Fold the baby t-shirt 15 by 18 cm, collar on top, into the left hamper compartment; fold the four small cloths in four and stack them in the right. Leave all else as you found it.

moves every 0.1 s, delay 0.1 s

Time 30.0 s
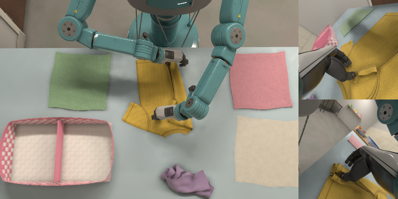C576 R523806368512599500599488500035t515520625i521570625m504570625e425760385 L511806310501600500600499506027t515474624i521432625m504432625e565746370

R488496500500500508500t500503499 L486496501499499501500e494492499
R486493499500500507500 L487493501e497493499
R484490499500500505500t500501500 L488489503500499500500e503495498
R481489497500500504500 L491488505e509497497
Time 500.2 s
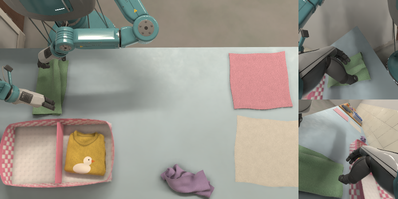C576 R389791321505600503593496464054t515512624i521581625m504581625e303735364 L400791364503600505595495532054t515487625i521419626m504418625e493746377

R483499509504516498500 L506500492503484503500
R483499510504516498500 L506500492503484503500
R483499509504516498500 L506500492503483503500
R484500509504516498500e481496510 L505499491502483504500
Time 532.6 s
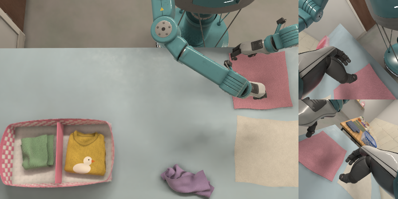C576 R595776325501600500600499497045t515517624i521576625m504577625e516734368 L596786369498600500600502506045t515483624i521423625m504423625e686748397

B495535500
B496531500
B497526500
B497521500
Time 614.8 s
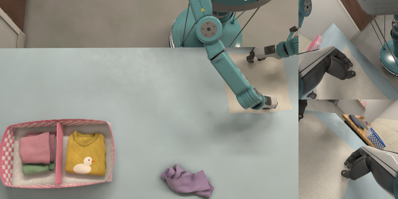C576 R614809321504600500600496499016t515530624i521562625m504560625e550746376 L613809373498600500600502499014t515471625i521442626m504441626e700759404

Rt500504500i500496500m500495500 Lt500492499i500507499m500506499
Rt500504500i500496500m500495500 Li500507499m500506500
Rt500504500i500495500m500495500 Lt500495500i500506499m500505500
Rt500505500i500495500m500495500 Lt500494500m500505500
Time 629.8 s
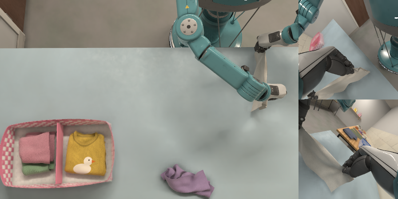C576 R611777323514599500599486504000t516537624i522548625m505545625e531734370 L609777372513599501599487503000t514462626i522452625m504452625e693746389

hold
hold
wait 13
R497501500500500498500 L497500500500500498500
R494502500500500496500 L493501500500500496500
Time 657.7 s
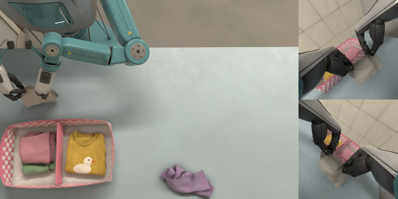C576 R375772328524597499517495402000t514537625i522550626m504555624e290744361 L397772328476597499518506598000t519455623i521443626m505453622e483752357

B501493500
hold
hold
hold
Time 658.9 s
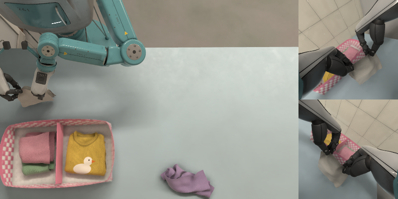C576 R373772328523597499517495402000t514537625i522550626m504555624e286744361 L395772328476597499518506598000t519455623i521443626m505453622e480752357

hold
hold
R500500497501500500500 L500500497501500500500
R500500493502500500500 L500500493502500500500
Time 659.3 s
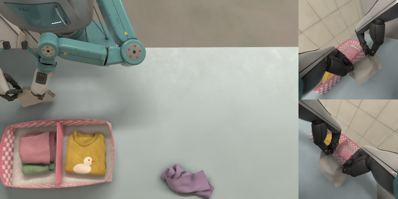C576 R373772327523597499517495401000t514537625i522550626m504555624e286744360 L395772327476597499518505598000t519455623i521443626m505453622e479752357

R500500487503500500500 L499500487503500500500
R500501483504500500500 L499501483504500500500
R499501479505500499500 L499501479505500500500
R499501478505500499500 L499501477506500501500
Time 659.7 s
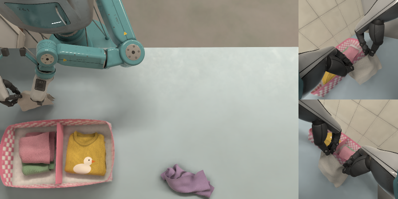C576 R373772322523597504516500401000t514537625i522550626m504555624e287743360 L394772322477597504518500598000t519455623i521443626m505453622e478751356

R500501477505500500500 L499501477506500501500
R500502478505500500500 L500502478506500500500
R500503479505500500500 L500503478505500500500
R500504480505500500500 L500504479505500500500
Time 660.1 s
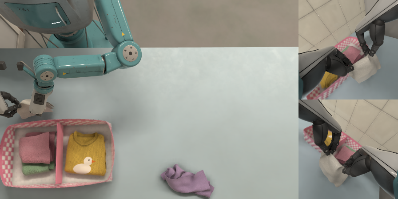C576 R373773313524596512517508402000t514537625i522550626m504555624e290743358 L394773312476596513518491598000t519455623i521443626m505453622e476750354

R500506480505500500500 L500506480505500500500
R500508479505500500500 L500508480505500500500
R500509479504500500500 L500509480504500500500
R500509480503500500500 L500508480503500500500
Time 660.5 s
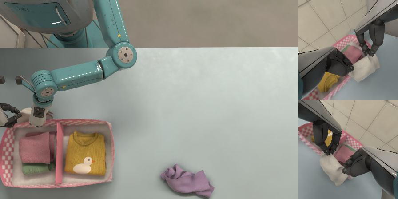C576 R373776303524595521517517403000t514537625i522550626m504555624e296742354 L394776303476595521518483597000t519455623i521443626m505453622e471748352

R500508481502500500500 L500508481
R500507482e508497495 L500507481501499500500
R500507482501500500500 L500507482
R500507482 L500507482
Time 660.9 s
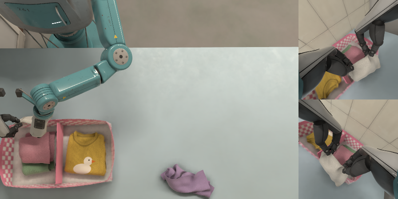C576 R373779296524594523517519403000t514537625i522550626m504555624e299742353 L394779296476594524518480596000t519455623i521443626m505453622e467748350

R500506483 L501507483500500500500
R500506484 L501507484
R499507484 L500507485
R500507485 L500507485e492495497
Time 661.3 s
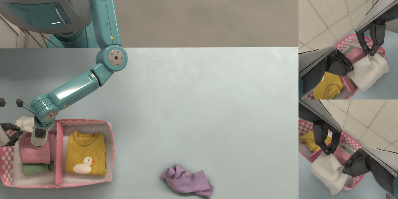C576 R372782289524594524517520404000t514537625i522550626m504555624e303742351 L394782289476594524518480596000t519455623i521443626m505453622e463747349

R500507486 L500507486
R501507487 L500507487
R500507487 L500507487
R500507487 L500506487
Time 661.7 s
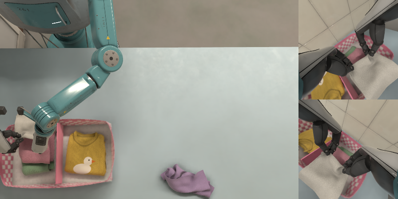C576 R373785282524594524517520404000t514537625i522550626m504555624e309742349 L394785282476594524518480596000t519455623i521443626m505453622e458746348

R500506487 L500506487
R500506488 L500506488
R500506488499501500500 L500506488499500500500
R500506489498500500500 L500506489498500500500
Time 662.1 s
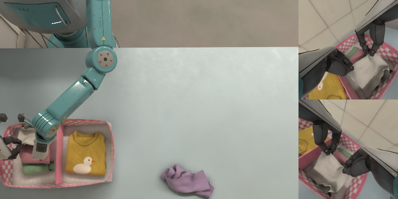C576 R372788277524594523517520403000t514537625i522550626m504555624e313742348 L394788277476594524518480596000t519455623i521443626m505453622e453744347

R500506489497500500500 L500506489497500500500
R500505490497500500500 L500505489497500500500
R500505490497500500500 L500504490497500500500
R500504489497500500500 L500504490497500500500
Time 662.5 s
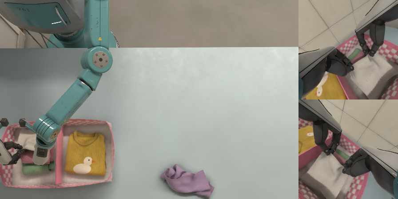C576 R372790273524595520517516403000t514537625i522550626m504555624e316743348 L394790272476595521518483597000t519455623i521443626m505453622e451744347

R500504490497500500500 L500504490497500500500
R500503490497501500500 L500504491497500500500
R500503491496500500500 L500503491496499500500
R500503492496500500500 L500503491496500500500
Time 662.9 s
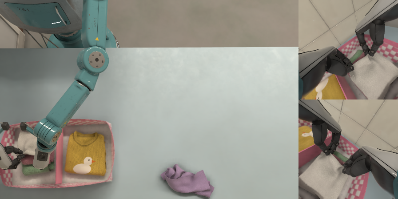C576 R372792268524596516517512402000t514537625i522550626m504555624e319743347 L394792268476596516518488598000t519455623i521443626m505453622e448743347

R499503492497500500500 L500503492497500500500
R500503491497500500500 L500502492497500500500
R501502491497500500500 L500502492497500500500
R501502492497500500500 L500502492497500500500
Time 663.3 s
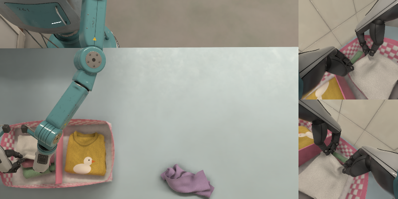C576 R372793264524596511517507402000t514537625i522550626m504555624e323743347 L394793264476596511518493598000t519455623i521443626m505453622e444743347

R500502494497500500500 L500502493497500500500
R500501496 L500501496
L499500498
hold
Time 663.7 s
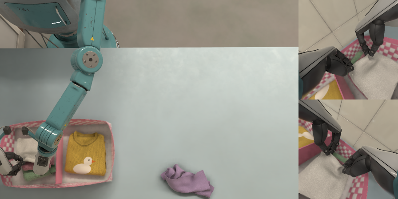C576 R372793262524597509517504402000t514537625i522550626m504555624e324743347 L394793262476597509518495598000t519455623i521443626m505453622e442742346

hold
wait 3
R500501500t502514495i498490496m501499499 L500501500t499480490i499521491m499501499
R500501499501500500500t501502498i500503500m500507501 Lt497497497i500506496m499490501
R500501499t501487500i500518501m500516501 L500501499501500500500t497518502i502488500m499480503
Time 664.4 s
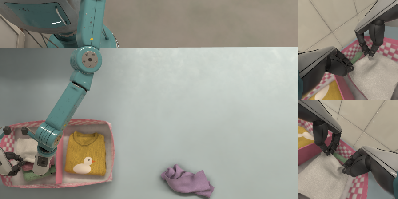C576 R372793262524597508517504402001t514537625i521551626m504555624e324743347 L394794262476597509518495598000t519455623i519443626m505453622e442742347

R500501499501500500500t501482500i500521500m500517501 L501501499t497526502i502485500m500475504
R500502499t501482500i500518499m500513500 L500501499501500500500t497526502i502482500m500482502
R500501499501501500500t500491500i500510499 L500502499t499513500i501491499m500490500
R500499498 L500499498
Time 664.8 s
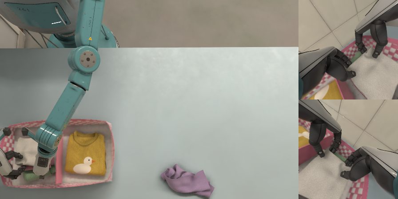C576 R372794262524597510517506402036t515521624i521571626m504573625e326742346 L394794262476597510518494598037t515480624i521427626m504428625e439741346

R500498498499500500500 L500497498
R500496498 L500495498499500500500e505496499
R499494499498500500500 L500494498498500500500e509498498
R500492499498500500500 L501494499498500500500e509500499
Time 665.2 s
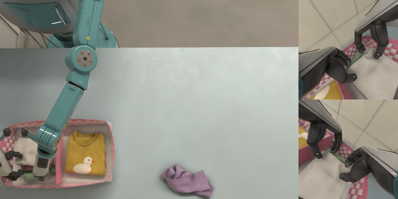C576 R372793261524597509517505402040t515519625i521574625m504574625e326742346 L394793261476597509518495598041t515481624i521425625m504425625e440739346

R500492500498500500500 L500492500498500500500
R500489501498500500500 L501489501497500500500
R499486502497500501500 L501486502497500500500
R498481504496500501500 L502482504497500499500
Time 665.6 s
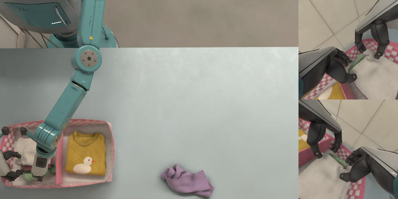C576 R372789261524597506517502401040t515519625i521574625m504574625e323741346 L394789261476597506518498598041t515481624i521425625m504425625e444740346

R497478506496500501500e480493501 L502478506496500499500
R497478506497500501500 L503477507496500499500
R498479506497500501500 L503479507497500499500
R498484505 L502485505498500499500
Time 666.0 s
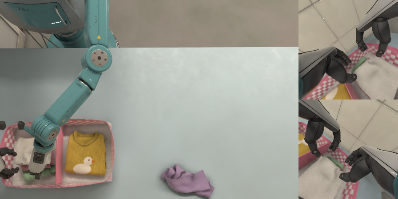C576 R371781262522598501516497401040t515519625i521574625m504574625e316739347 L395781263478597501518503598041t515481624i521425625m504425625e453739346

R498489503498500501500 L502489503498500499500
R499495502 L501494501
hold
hold
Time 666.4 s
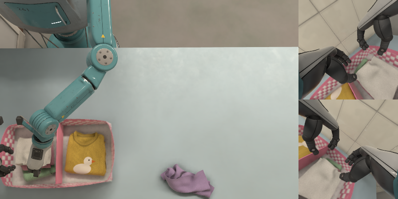C576 R370776264521598498516494402040t515519625i521574625m504574625e312738347 L396776264479598498517506598041t515481624i521425625m504425625e456738346

hold
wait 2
R501500500
hold
hold
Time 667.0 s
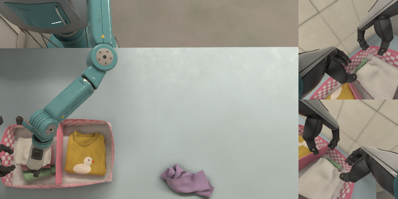C576 R371776264521598498517494402040t515519625i521574625m504574625e313738347 L396776264479598498518506598041t515481624i521425625m504425625e456738346

hold
R501500500 L502499501
R501501500 L505497502
R502503501499500501500 L510495503499499499500
R502504501498499501500 L513493505498499498500
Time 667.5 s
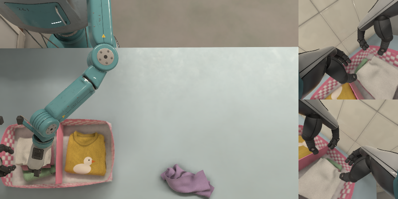C576 R371776264521598498517494402040t515519625i521574625m504574625e313738347 L397775264479598498518506598041t515481624i521425625m504425625e457738346

R503504501498499501500 L517491506498499498500
R503505502498500502500 L520490507498499498500
R506506502497500502500 L522490508498499497500
R508507503497500502500 L523490509498499497500
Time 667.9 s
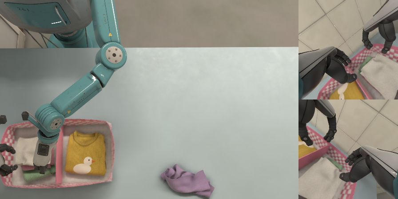C576 R372778265518598495517491402040t515519625i521574625m504574625e313739347 L405771267482598494516509598041t515481624i521425625m504425625e468738348

R510510504496501503500 L524489509497499497500
R512512504496501503500 L524490510497499497500
R513513504496500503500 L523493510498499497500e522495507
R513513504496500503500 L521494510498498497500
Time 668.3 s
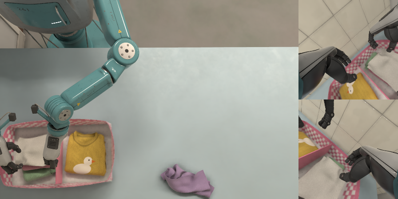C576 R377782266515598489517487402040t515519625i521574625m504574625e315742348 L415767271487599489515513598041t515481624i521425625m504425625e478737351

R511514504497501503500 L521495511498498496500
R509513504497501503500 L522497513498497496500
R507514504497500502500 L523498514498497496500
R505516504498500501500 L522498514498497496500
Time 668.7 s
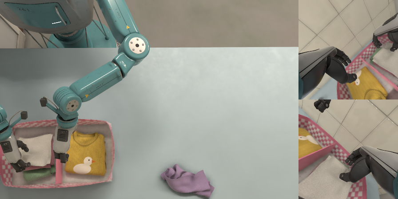C576 R381788267510598484517483403040t515519625i521574625m504574625e318746348 L425765276493599485512516598041t515481624i521425625m504425625e487737355

R504514503499500501500e502504501 L517498511499497496500
R502511502 L512499508500497497500
R501506501 L506500504
R500502500
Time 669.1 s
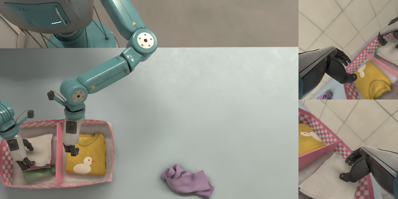C576 R382793268509598483517481403040t515519625i521574625m504574625e318747349 L432764280498599483509517598041t515481624i521425625m504425625e491736358

R500500500499500500500
L500500500
hold
hold
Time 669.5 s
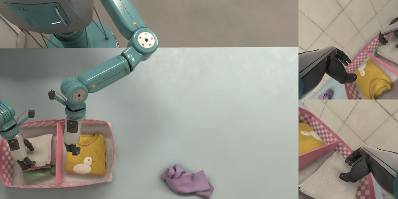C576 R382794268509598482517480403040t515519625i521574625m504574625e318748349 L432764280498599483509517598041t515481624i521425625m504425625e491736358

hold
R500501500
R500502500
R500504500
R500506500
R500506500
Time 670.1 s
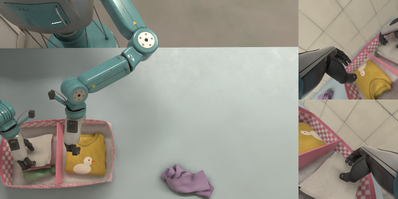C576 R382794268509598482517480403040t515519625i521574625m504574625e318748349 L432764280498599483509517598041t515481624i521425625m504425625e491736358

R500506500
R500506499
R500506499500501500500
R500506500
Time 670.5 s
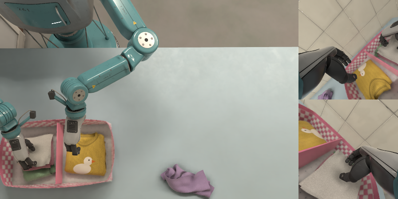C576 R382797268509598482517481403040t515519625i521574625m504574625e319749349 L432764280498599483509517598041t515481624i521425625m504425625e491736358

R500506501
R500506501
R500507500
R500507500501500501500
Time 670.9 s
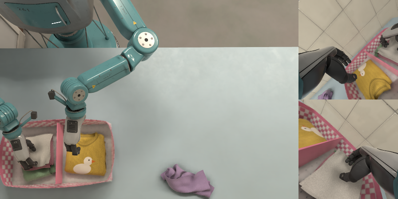C576 R382799268509598482516480403040t515519625i521574625m504575625e319750350 L432764280498599483509517598041t515481624i521425625m504425625e491736358

R500499500500500500500
R500497500500500500500
Rt501499500
hold
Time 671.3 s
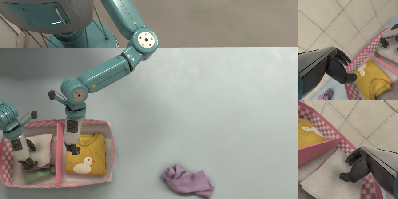C576 R382799268509598482517481403040t515520625i521574625m504575625e320751350 L432764280498599483509517598041t515481624i521425625m504425625e491736358

hold
Rm501499501
hold
R499501501
R499501502
R500501503
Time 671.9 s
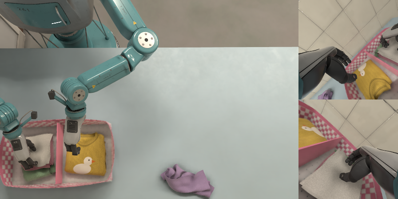C576 R382799269508598482517481403040t515519624i521574625m505574626e319751350 L432764280498599483509517598041t515481624i521425625m504425625e491736358

R500501505m499500499
R500501506
R499501507
R499501507
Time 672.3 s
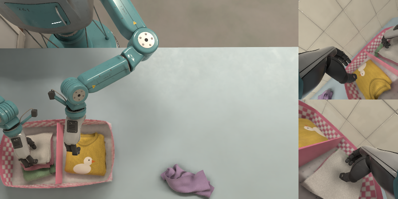C576 R382800271508598482517481403040t516519624i521574625m504575625e317751350 L432764280498599483509517598041t515481624i521425625m504425625e491736358

R500501507
R500501506
R500500505t500499500
R500500504m500499500
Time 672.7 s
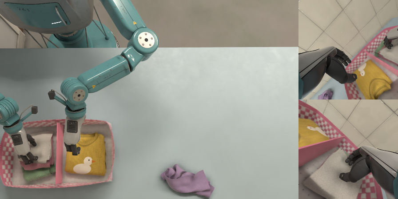C576 R382800274508598482517481403040t516519624i521574625m504575625e315752351 L432764280498599483509517598041t515481624i521425625m504425625e491736358

Rt499499500
R500501501
Rt500501500
hold
R500500500
hold
R500500499
R501500498
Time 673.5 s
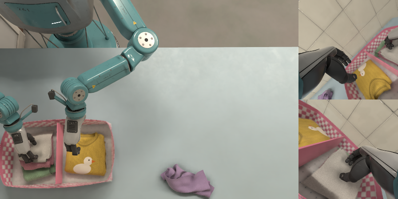C576 R382800275509598482517481403040t515520624i521574625m504575625e315753351 L432764280498599483509517598041t515481624i521425625m504425625e491736358

R502500496
R502500495
R502500494
R502500493
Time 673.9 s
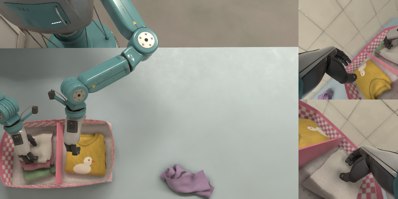C576 R383800273508598482517481403039t515520624i521574625m504574625e317752351 L432764280498599483509517598041t515481624i521425625m504425625e491736358

R502499492t500499500
R502500493
R502500494
R502500494m501500500
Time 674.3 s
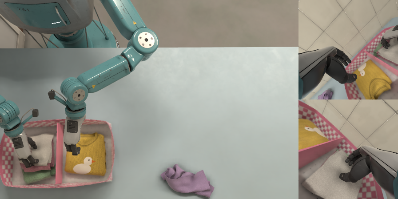C576 R383800270508598482517481403040t515519624i521574625m504574625e319751350 L432764280498599483509517598041t515481624i521425625m504425625e491736358

R501500495t500501500
R501500497m500501500
Rm500501500
hold
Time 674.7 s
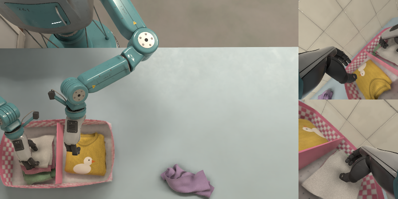C576 R384799268508598482517481403040t515519624i521574625m505574625e321751350 L432764280498599483509517598041t515481624i521425625m504425625e491736358

hold
R500498500
R500495500
R500492500
R500490500
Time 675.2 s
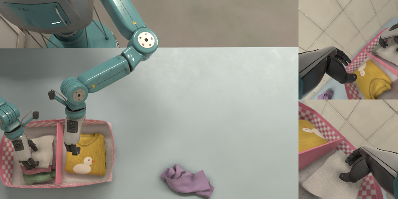C576 R384798268509598482517481403040t515519624i521574625m505574625e321750349 L432764280498599483509517598041t515481624i521425625m504425625e491736358

R497488498
R494485495500500499500
R489481493500500498500e490488497
R486479491500499498500
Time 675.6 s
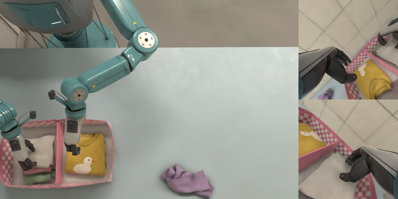C576 R383793267509598482517481403040t515519624i521574625m505574625e320748349 L432764280498599483509517598041t515481624i521425625m504425625e491736358

R485479489500499498500
R485481489499500497500
R488485492
R492490494500500499500
